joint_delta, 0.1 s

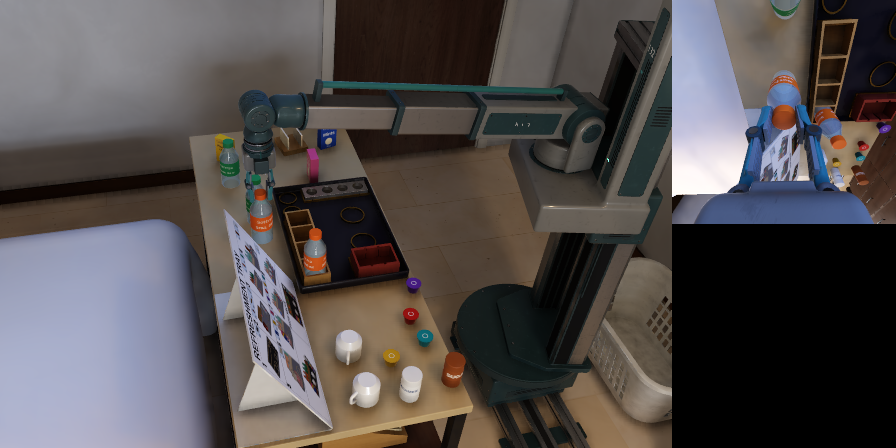R joints -18 100 190 197 0 -100 -86, 843 260 210, 0 0 -100, -97 -24 0, 29. Torso joints 602. Base. Camera 703 1532 1225, -3 -75 -66, -100 0 4

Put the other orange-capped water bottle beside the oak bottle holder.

R479532477477501467521494
